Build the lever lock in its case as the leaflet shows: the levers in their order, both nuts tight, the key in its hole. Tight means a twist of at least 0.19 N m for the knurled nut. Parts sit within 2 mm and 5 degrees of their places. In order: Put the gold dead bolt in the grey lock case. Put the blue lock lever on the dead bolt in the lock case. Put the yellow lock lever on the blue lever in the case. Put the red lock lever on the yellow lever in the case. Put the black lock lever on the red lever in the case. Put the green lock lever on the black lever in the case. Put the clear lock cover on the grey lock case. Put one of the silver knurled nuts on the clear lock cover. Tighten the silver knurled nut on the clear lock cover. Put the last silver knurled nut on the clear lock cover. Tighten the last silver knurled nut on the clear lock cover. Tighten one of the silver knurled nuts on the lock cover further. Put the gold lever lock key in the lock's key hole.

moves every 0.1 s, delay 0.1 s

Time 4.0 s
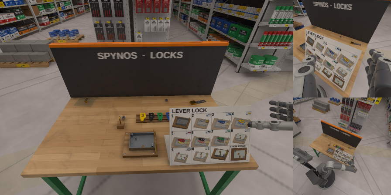C538 R624603350453549574585503552152t500408676i530590678m500590678r470590678e573533261 E513537

hold
R500498500
R500494500e500494500
R500489500e500488500
R500484500e500483500
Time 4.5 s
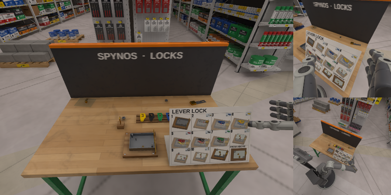C538 R624603350453548574585503552152t500408676i530590678m500590678r470590678e573533261 E513537

R500480500e500481500
R500475500e499479499
R500474500e498479499
R500477500e499479500
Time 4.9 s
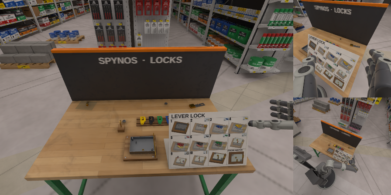C538 R624601350453549574585503552152t500408676i530590678m500590678r470590678e573533261 E513537

R500480500e500479500
R500480500e500479500
R500479500e500479500
R500479500e500479500
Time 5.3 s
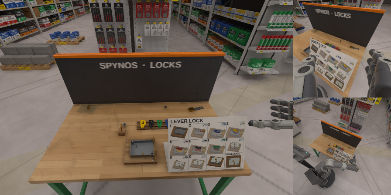C538 R624601350453548574585503552152t500408676i530590678m500590678r470590678e573533261 E513537

R500480500e500479500
R500480500e500479500
R500480500e500479500
R500480500e500479500
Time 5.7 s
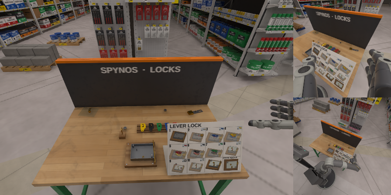C538 R624602350453549574585503552152t500408676i530590678m500590678r470590678e573533261 E513537

R500479500e500479500
R500478500e499479500
R500478500e500479500
R500479500e500479500
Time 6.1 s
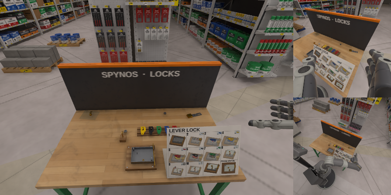C538 R624602350453548574585503552152t500408676i530590678m500590678r470590678e573533261 E513537

R500480500e500479500
R500482500e501480500
R500485500e502481500
R500490500e501485501
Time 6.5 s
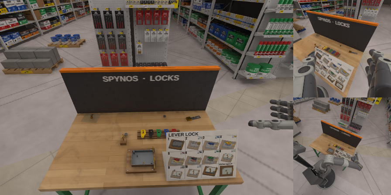C538 R624603350453549574585503552152t500408676i530590678m500590678r470590678e573533261 E513537

R499495500e500492501
hold
hold
hold
hold
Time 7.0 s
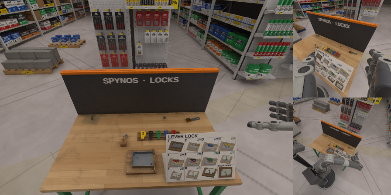C538 R624604350453548574585503552152t500408676i530590678m500590678r470590678e573533261 E513537

E500501
E502514
E507539
E512564
E514575
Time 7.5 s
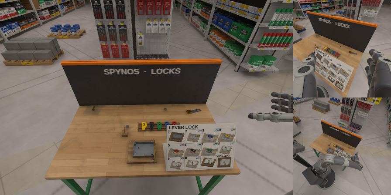C545 R627600348455548575587503550152t500408676i530590678m500590678r470590678e574530261 E515545

E511563
hold
hold
hold
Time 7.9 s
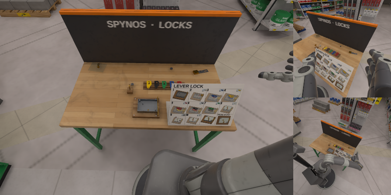C558 R632596346458548577588503547152t500408676i530590678m500590678r470590678e575525261 E517557

hold
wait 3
B500500499
B501500494
B502500487
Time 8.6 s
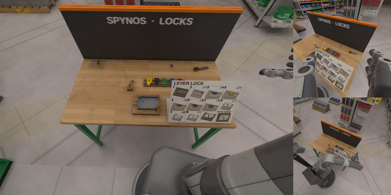C558 R632596346458548577588503546152t500408676i530590678m500590678r470590678e575525261 E517558

B503500480
R501500499 B505500473
R501500499 B506500466
B507500460
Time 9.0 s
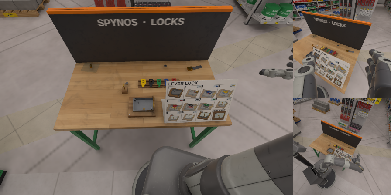C558 R632596346458549577589503546152t500408676i530590678m500590678r470590678e575525261 E517558

B508500454
B509500448
R501500500 B509499442
B510499437
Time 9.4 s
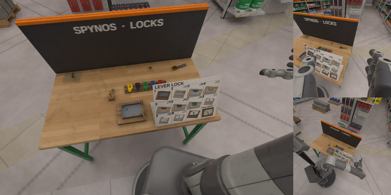C558 R632596346458549577588503546152t500408676i530590678m500590678r470590678e576525261 E517558

B511499433
B512499430
R500500500 B513499426
B513499423
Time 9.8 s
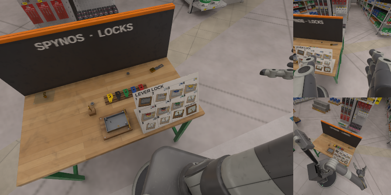C558 R632596346458549577588503546152t500408676i530590678m500590678r470590678e576525261 E517558

B514499420
B514499419
B514499418
B514499417
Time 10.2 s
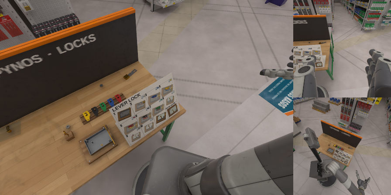C558 R632596346458549577588503547152t500408676i530590678m500590678r470590678e576525261 E517558

R500499499 B514499417
B514499418
B513499419
B513499421
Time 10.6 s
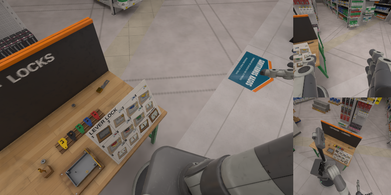C558 R632596346458549577588503546152t500408676i530590678m500590678r470590678e576525260 E517558

B513499423
B513499426
B512499430
B511499435
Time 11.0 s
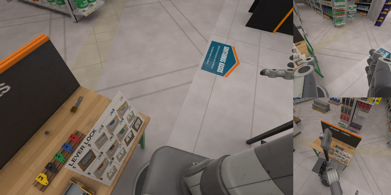C558 R632596346458548577588503547152t500408676i530590678m500590678r470590678e576525260 E517558

B510499439
B509499444
B509499450
R499500500 B508499455
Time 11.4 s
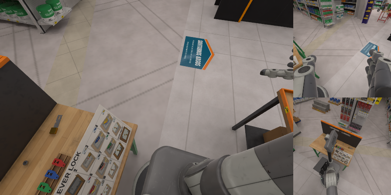C558 R632596346458548577588503546152t500408676i530590678m500590678r470590678e576525261 E517558

B506499461
B505499468
R499500500 B504499475
B503499482
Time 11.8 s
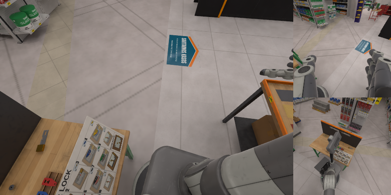C558 R632596346458548577589503546152t500408676i530590678m500590678r470590678e575525261 E517558

R499500501 B502499489
hold
B501499503
B501499510
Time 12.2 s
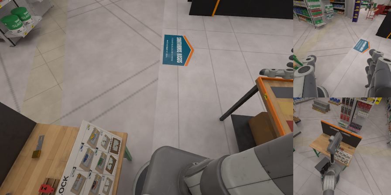C558 R632596346458548577588503546152t500408676i530590678m500590678r470590678e575525261 E517558

B502499517
B503500524
R499500501 B504500532
B504500538
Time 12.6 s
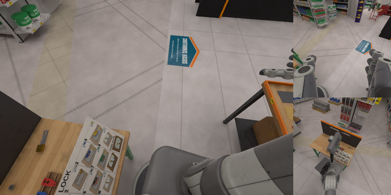C558 R632596346458548577589503546152t500408676i530590678m500590678r470590678e575525261 E517558

B505500544
B506500550
B507500556
R499500501 B508500561
